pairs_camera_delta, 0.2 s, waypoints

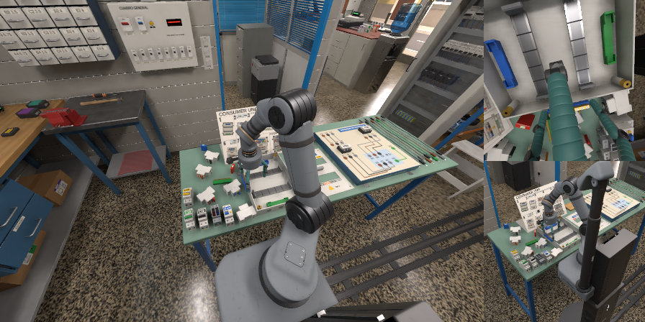R 50 93 826, 9 66 75, 71 48 -51, 117. Base. Camera 733, 0 -68 -73

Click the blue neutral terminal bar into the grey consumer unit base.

position x=+5 y=-1 z=+0 rotation rx=+0.0 ry=+0.1 rz=+0.0 grip=-3 | base forward=+0 left=+0 turn_left=+0.0
